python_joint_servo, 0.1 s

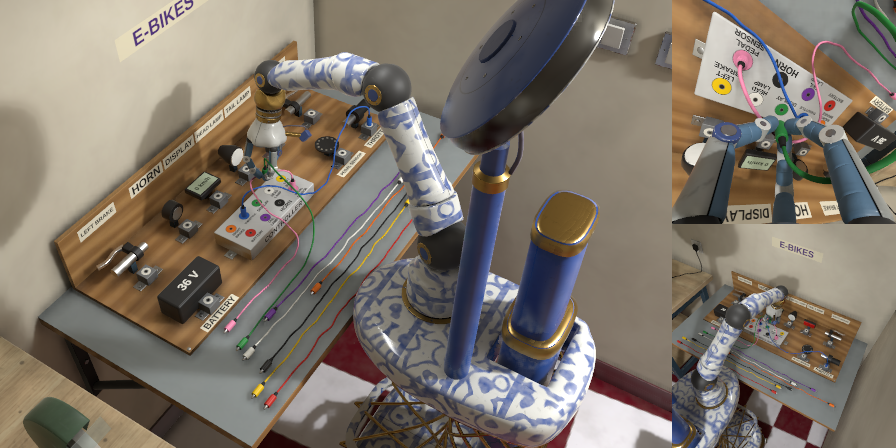R joints 26 32 20 84 4 68 -100, 558 -43 136, -1 25 -97, 0 97 25, 7, tips 0 -16 146, 8 4 145, -9 6 145. Torso joints 505. Base. Camera -337 1016 1387, 38 -58 -72, -84 -54 -1
arm.servo_j([0.451, 0.563, 0.357, 1.473, 0.062, 1.183, -1.738])
arm.gripper.move(0.007)
arm.move_thumb(0.000, -0.016, 0.146)
arm.move_index(0.008, 0.004, 0.145)
arm.move_middle(-0.009, 0.006, 0.145)
torso.move(0.505)
base.move(0.000, 0.000, 0.000)

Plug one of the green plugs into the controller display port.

arm.servo_j([0.418, 0.615, 0.362, 1.494, 0.062, 1.097, -1.718])
arm.gripper.move(0.001)
arm.move_thumb(0.000, 0.000, 0.138)
arm.move_index(-0.010, -0.006, 0.133)
arm.move_middle(0.009, -0.005, 0.133)
